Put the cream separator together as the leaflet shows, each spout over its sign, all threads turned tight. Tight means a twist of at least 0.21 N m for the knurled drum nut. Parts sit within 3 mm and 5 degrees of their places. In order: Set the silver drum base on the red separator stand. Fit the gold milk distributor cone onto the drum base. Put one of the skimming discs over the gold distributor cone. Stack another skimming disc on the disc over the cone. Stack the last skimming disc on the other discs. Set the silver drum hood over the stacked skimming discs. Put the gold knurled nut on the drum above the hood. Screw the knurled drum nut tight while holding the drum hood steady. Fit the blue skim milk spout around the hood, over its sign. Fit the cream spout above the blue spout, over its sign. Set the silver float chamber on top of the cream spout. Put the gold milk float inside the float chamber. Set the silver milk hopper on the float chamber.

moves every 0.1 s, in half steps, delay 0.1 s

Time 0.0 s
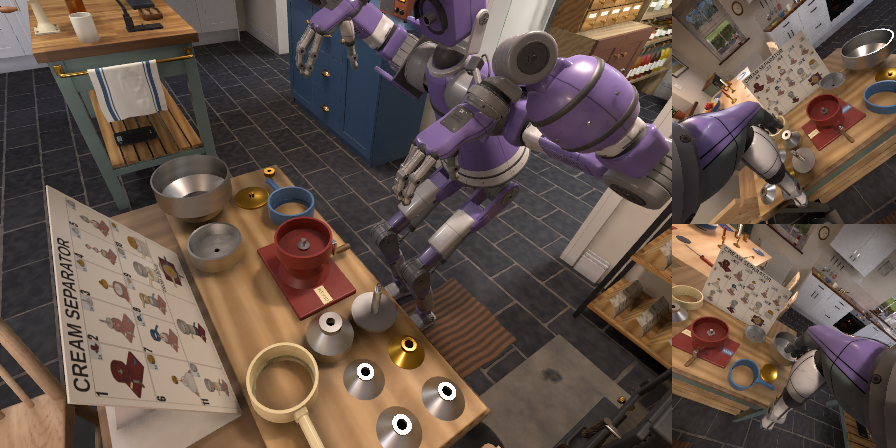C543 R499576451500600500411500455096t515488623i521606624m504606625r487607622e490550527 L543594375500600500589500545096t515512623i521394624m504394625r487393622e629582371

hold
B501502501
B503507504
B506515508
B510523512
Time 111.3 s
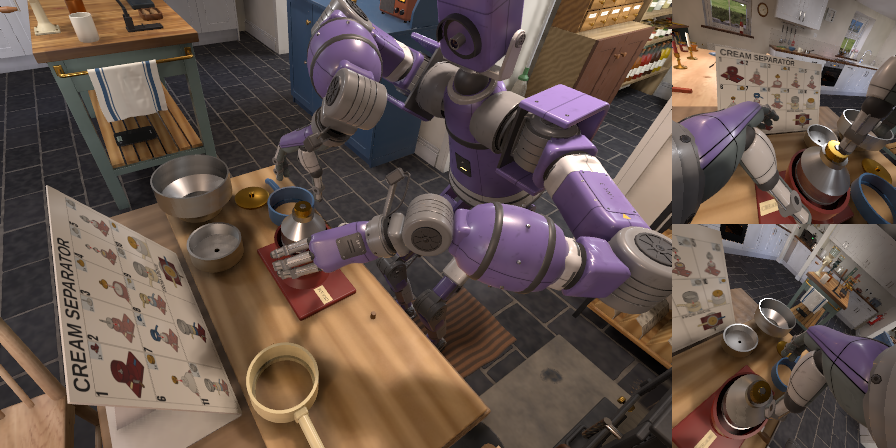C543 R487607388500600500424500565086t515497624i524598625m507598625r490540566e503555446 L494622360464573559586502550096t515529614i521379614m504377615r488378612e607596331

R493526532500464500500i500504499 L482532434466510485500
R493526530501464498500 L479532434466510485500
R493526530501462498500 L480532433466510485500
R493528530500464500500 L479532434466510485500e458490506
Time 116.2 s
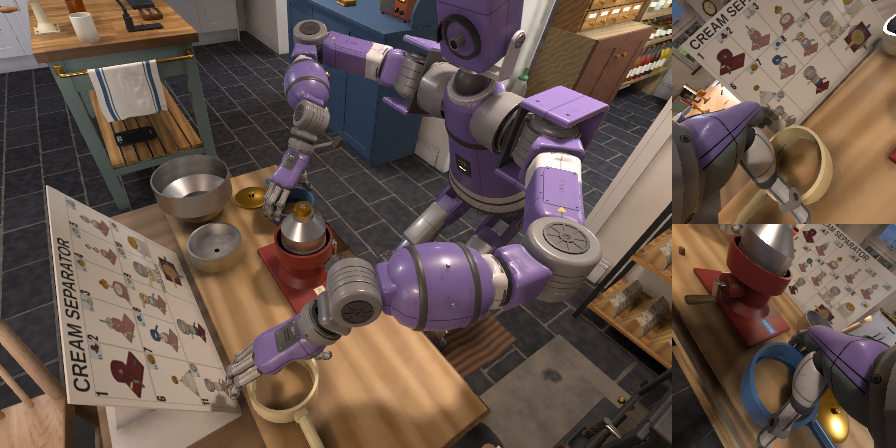C543 R478656429500600500447500415096t515473614i521618616m504619618r488617616e484587523 L484649318500600500596500528096t515529613i521378613m504377615r488376611e581597336

Rt500504502i500496503m500495503r500494503
Rt500504502i500495503m500494503r500494503
Rt500504502i500495503m500494503
Rt500504503i500499501m500495503r500496502
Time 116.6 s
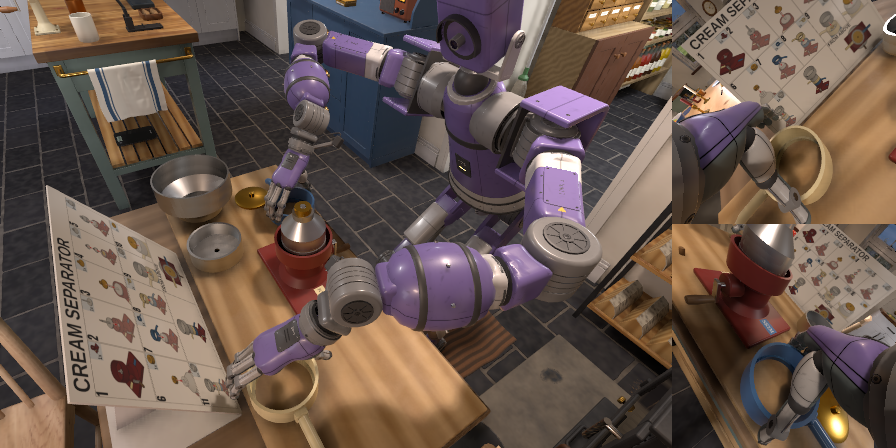C543 R478656429500600500447500415096t515477617i521613620m504612622r488609620e484587523 L484649318500600500596500528096t515529613i521378613m504377615r488376611e581597336

Rt500501500i500499500m501500500r500499501
R500502500t500507503i500495502m500499500
R500502500t500514504i500491503m500496500
R500498500t499517505i499490503m500494500
R500486500t499514504i499489504m500493501r500496501e502488501
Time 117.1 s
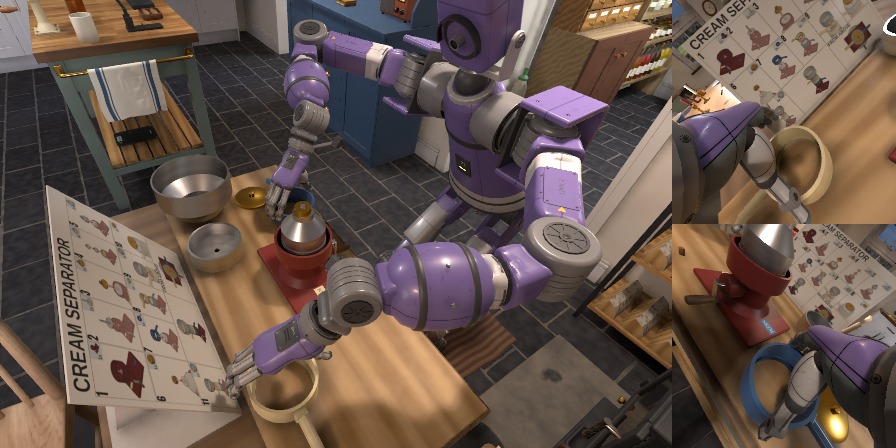C543 R478656429500600500447500415096t516481619i521613620m504612623r488608621e484587523 L484649318500600500596500528096t515529613i521378613m504377615r488376611e581597336

R500462500t498511503i499488504m500492501r500494501e505476506
R500436500m500491502
R500412500i500487504
R500398497
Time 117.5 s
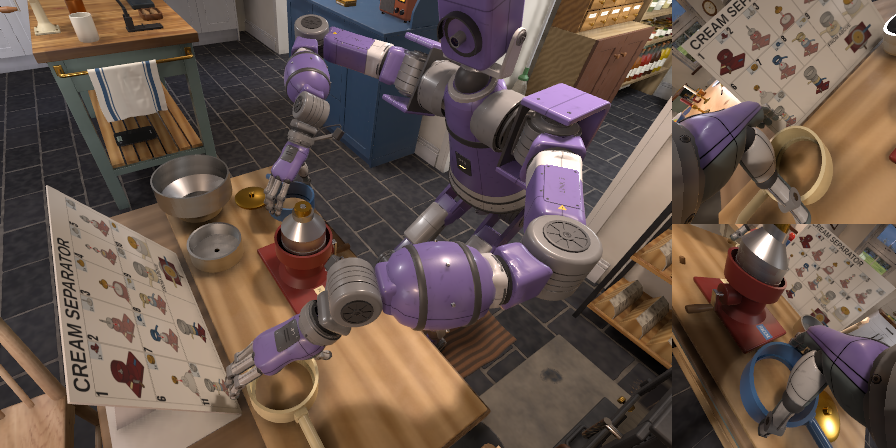C543 R478649430500600500447499415096t516482620i521613620m504612622r487608621e485583524 L484649318500600500596500528096t515529613i521378613m504377615r488376611e581597336

R501390496t497511503i500488504r501497501
R503392490e505474494
R506394475e495476476
R511402458e486474455
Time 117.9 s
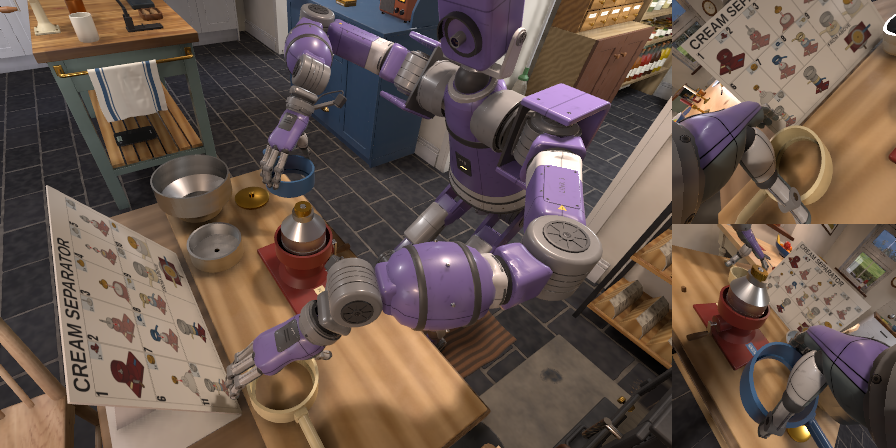C543 R478628429500600499447499415096t516481620i521612620m504611622r487608621e487576525 L484649318500600500596500528096t515529613i521378613m504377615r488376611e581597336

R514412438e481468436
R519430424t496511503i499489504r501495501 L500502500
R521446411
R523458402
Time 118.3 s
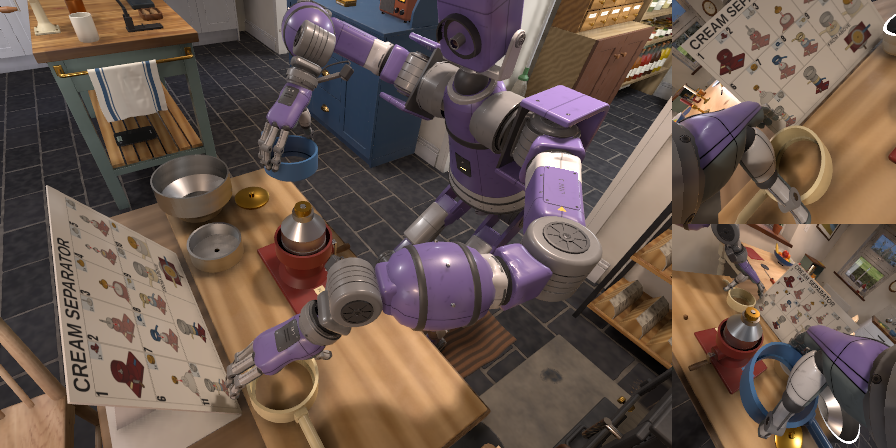C543 R481610417500600500447500415096t516481620i521612620m504611623r487608621e484570513 L484649318500600500596500528096t515529613i521378613m504377615r488376611e581597336

R525470399e498464396
R525476399500498500500e507466398
R525478399e511472398
R522486407e514482408
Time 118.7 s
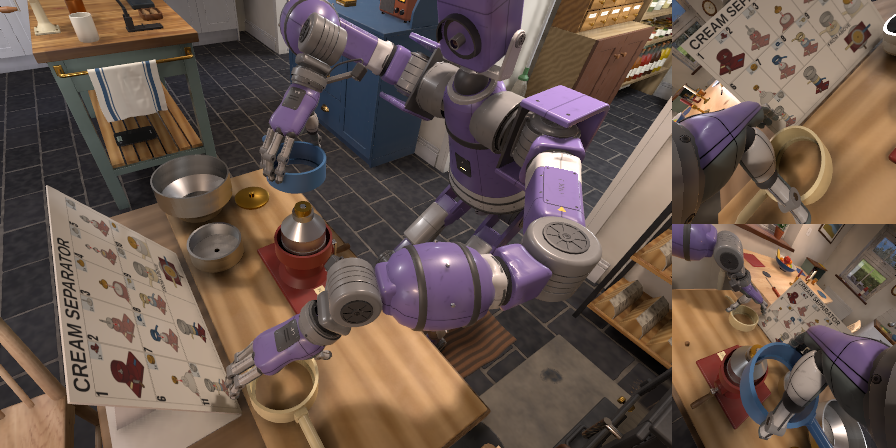C543 R486603397500600500448501415096t515481620i521612620m504611623r487607621e483562492 L484649318500600500596500528096t515529613i521378613m504377615r488376611e581597336

R517500430
R511524456t497510502m501493501r501496501
R506548479
R500564493
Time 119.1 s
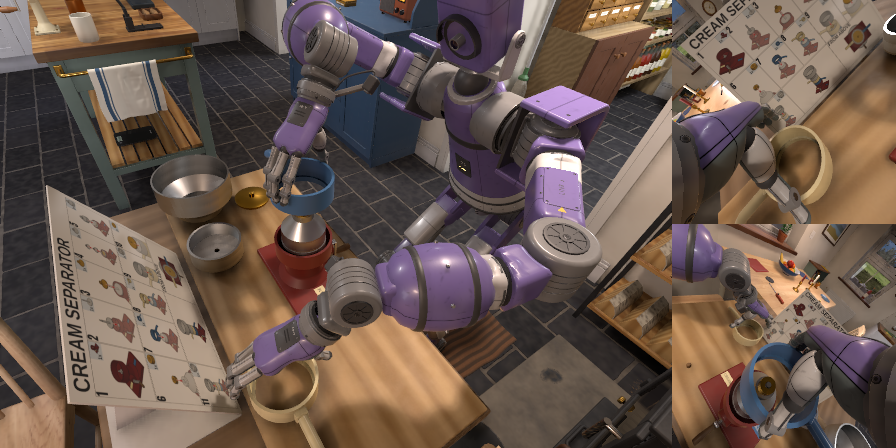C543 R490603382500600501448501415096t515481620i521612620m504611623r487607621e485561476 L484649318500600500596500528096t515529613i521378613m504377615r488376611e581597336

R500558500
R499542502e494512501
R500520500
hold
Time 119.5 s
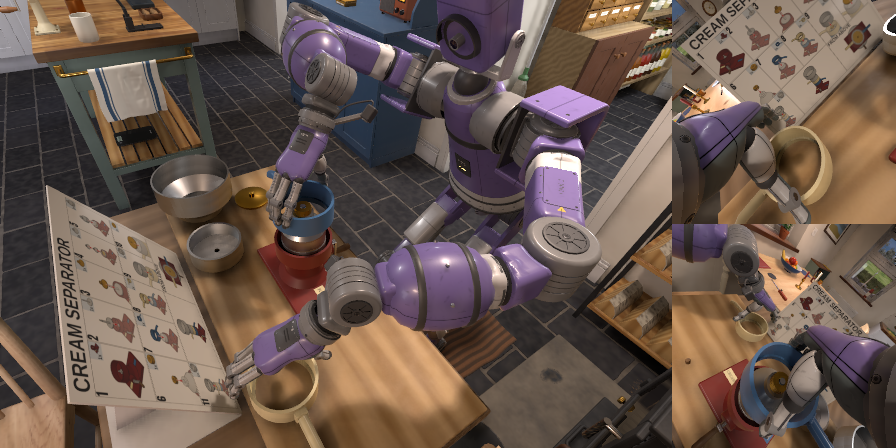C543 R490614381500600500448500415096t515482620i521612620m504612622r487608621e483566475 L484649318500600500596500528096t515529613i521378613m504377615r488376611e581597336

hold
hold
R500518503502500501500t497508502i499488504m500492502r501494502 L500516500
R500538503503500502500 L500532500
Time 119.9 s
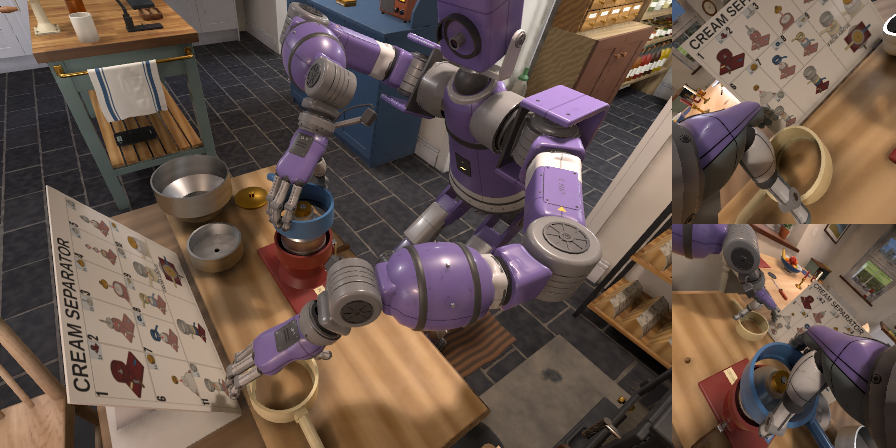C543 R490615381500600500448500415096t515482620i521612620m504612622r487608621e483566475 L484650318500600500596500528096t515529613i521378613m504377615r488376611e581597336

R500552500 L500536500
R498552499 L500526500i500502501m500503502r500504503
R500542500 L500516503t500498502i500504503m500505504r500506504
R502530501t497507502i499491503m500494501r501496501 L500508503m500505504r500506504
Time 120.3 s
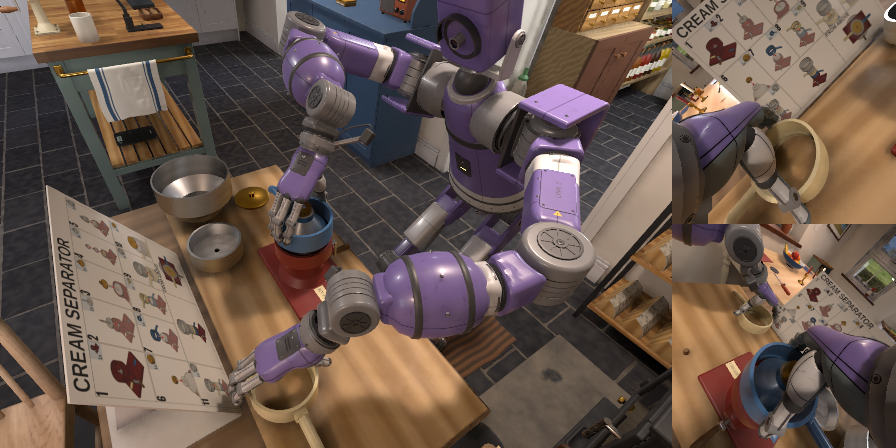C543 R489626381499600502448501415096t515481620i521612620m504611623r487607621e482570474 L484656318500600500596500528096t515529613i521379614m504378616r488378613e581600336

R500516500t499502500i500497501m500498500r500499500 Li500503503m500505504r500506504
R500506500t500499500i500501500m500501500r500501500 Lt500498501i500504503m500506503r500505503
Rt500499499i500502499m500502499r500501499 Lt500497502i500504503m500506503r500505503
R500502500t500498499i500502499m500502499r500502499 Lt500496502i500505503m500506503r500505503
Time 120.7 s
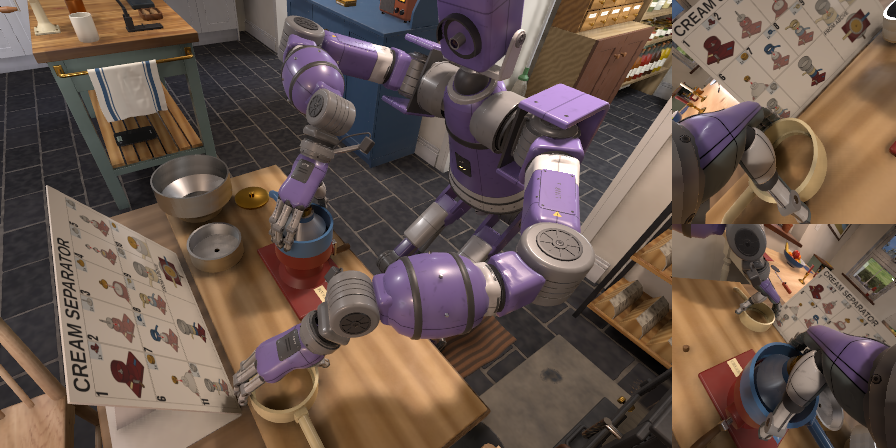C543 R490628381499600501448501415096t515480619i521614620m504613623r487609621e481572474 L484656318500600500596500528096t515526615i521383618m504385621r488386617e581600336

Rt500498498i500502498m500502498r500503498 Lt500495503i500505503m500505503r500505503
Rt500496497i500505496m500506495r500507496 Lt500495503i500505503m500499500r500505503
Rt499495496r500511493 Lt500496503i500504503r500505502
Rt498497498i500503498 Lt500497501i500501500m500502500r500502501
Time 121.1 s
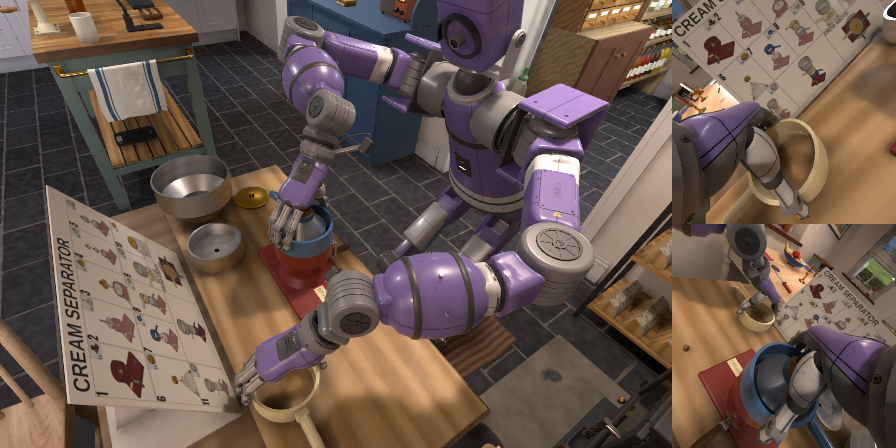C543 R490629381499600501448501415096t515476617i521618617m504617619r487613618e481572474 L484656318500600500596500528096t515522618i521388621m504388623r488392621e581600336

Rt500499499m500502499r500505496 Lt500491503i499506502m500505502
Lt500484505i499510503m500508502r500502501
Lt500484504i499510503r500504501
Lt500484504i500512504m500509502r500505501
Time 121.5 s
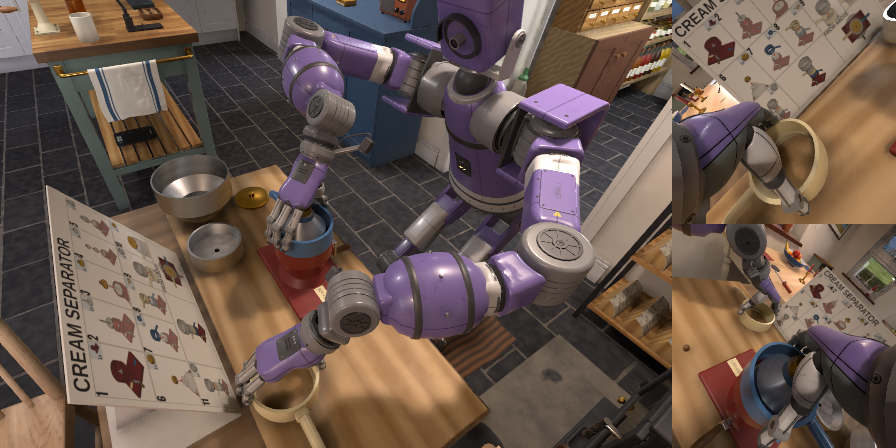C543 R490629381499600501448501415096t515474615i522619616m504620617r487620613e481572474 L484656318500600500596500528096t515519619i521388621m504389623r488392621e581600336

R500486500e504486501 Lt499484504
R500462500 L498498499i500513504m501510502
R495442506 L500482500t497486503
R490436517500504500500 L500456500
